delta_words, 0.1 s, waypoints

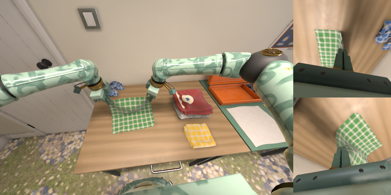R 24 419 371, -19 98 8, -38 0 -93, 2. L -208 415 344, 13 99 7, -6 -6 100, 2. Base. Head -8 48. Camera 1347, 0 74 67, 100 0 0

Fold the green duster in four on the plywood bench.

R down 12 away 6 tipleft 1 close 2 L left 2 down 11 away 6 cw 1 close 2 B500500500 E497503
